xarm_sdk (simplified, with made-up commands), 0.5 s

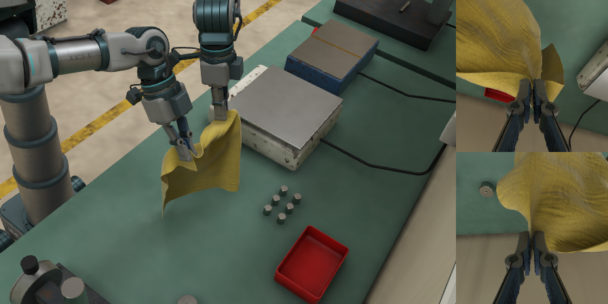R 573 -18 275, 48 1 -88, -2 100 0, 3. L 561 110 288, 19 1 -98, -35 94 -6, 2. Base. Camera 946 -525 941, -34 61 -72, 81 58 11
right.set_servo_cartesian([573.3, -18.2, 275.1, 179.8, 28.6, -179.2])
right.set_gripper_position(23)
left.set_servo_cartesian([561.1, 109.8, 287.7, -176.4, 10.4, -158.9])
left.set_gripper_position(21)
base.move(0.0, 0.0, 0.0)

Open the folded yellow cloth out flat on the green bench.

right.set_servo_cartesian([611.1, -22.0, 299.4, 179.6, 40.1, -179.1])
right.set_gripper_position(0)
left.set_servo_cartesian([595.3, 112.1, 309.8, -178.9, 17.6, -176.0])
left.set_gripper_position(0)
base.move(-0.1, 0.0, 0.0)
